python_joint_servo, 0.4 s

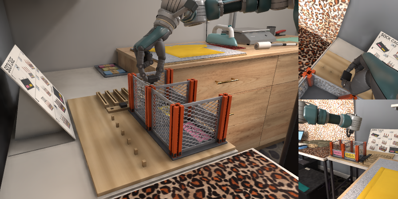R joints 74 39 -72 84 54 -65 56, 692 -127 223, 2 20 -98, 99 -12 0, 10, tips 15 30 124, 15 66 125, 6 45 63, -10 43 55, -22 42 51. Torso joints 667. Base. Camera 1011 380 401, -48 -79 -39, -85 52 -1
arm.servo_j([1.299, 0.678, -1.249, 1.458, 0.949, -1.137, 0.984])
arm.gripper.move(0.010)
arm.move_thumb(0.015, 0.030, 0.124)
arm.move_index(0.015, 0.066, 0.125)
arm.move_middle(0.006, 0.045, 0.063)
arm.move_ring(-0.010, 0.043, 0.055)
arm.move_little(-0.022, 0.042, 0.051)
torso.move(0.667)
base.move(0.000, 0.000, 0.000)

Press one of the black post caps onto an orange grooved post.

arm.servo_j([1.307, 0.515, -1.281, 1.459, 0.851, -1.209, 1.140])
arm.gripper.move(0.000)
arm.move_thumb(0.019, 0.062, 0.110)
arm.move_index(0.021, 0.035, 0.111)
arm.move_ring(-0.010, 0.044, 0.055)
arm.move_little(-0.021, 0.041, 0.051)
torso.move(0.668)
